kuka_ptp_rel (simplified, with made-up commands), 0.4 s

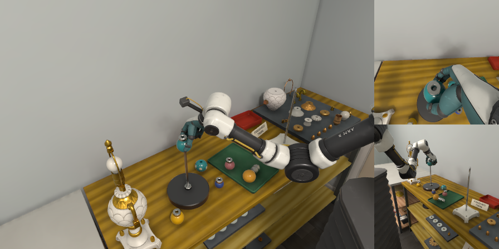R joints 31 11 93 -7 -93 79, 582 -340 267, 39 33 -86, 30 -93 -22, 49, tips 15 13 124, 23 78 125, 6 77 125, -10 43 56, -22 42 51. Torso joints 443. Base. Camera 446 353 855, 14 -80 -58, -99 -13 -6

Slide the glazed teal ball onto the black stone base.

PTP_REL {A1 -2.26, A2 -0.45, A3 -2.19, A4 -0.47, A5 4.32, A6 0.92}
GRIP(34.3)
